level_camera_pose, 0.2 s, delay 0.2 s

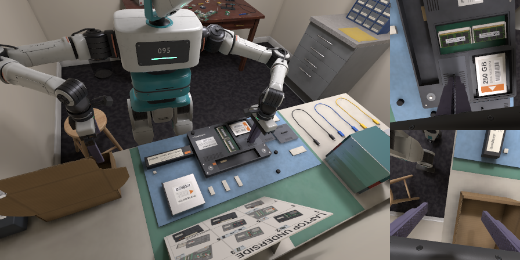R -310 654 431, 0 100 0, 37 0 -93, 128. L 330 715 543, 0 100 -1, -37 1 93, 4. Base. Camera 1631, 7 77 63, 100 -9 0
R423664358500600500537500407128 L583679386500600499463501593004 B500500500

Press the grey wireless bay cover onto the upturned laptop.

R423664357500600500537500407128 L583679386500600500463500593019
